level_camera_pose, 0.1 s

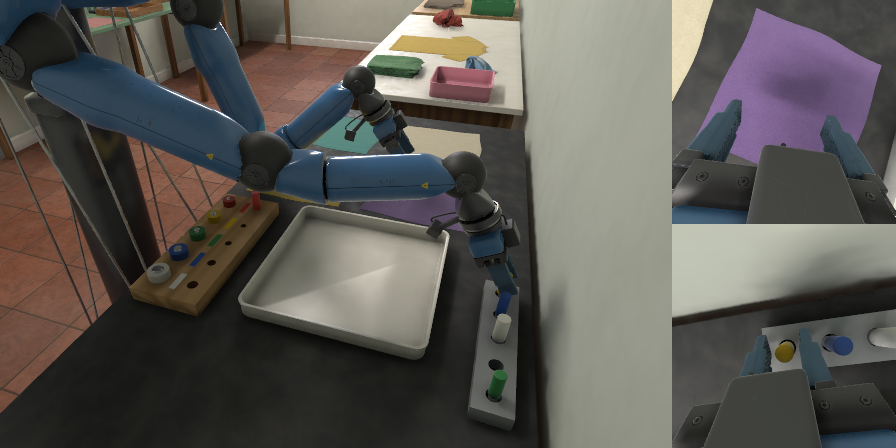R 307 534 583, 48 87 -16, -31 0 -95, 34. L 181 504 1000, 57 82 -8, -14 0 -99, 92. Base. Camera 594, 0 58 82, 100 0 0
R577633396548587484469500405034 L545626500557582492486500401092 B500500500

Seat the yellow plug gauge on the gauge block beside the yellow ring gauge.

R577633396548587485469500405027
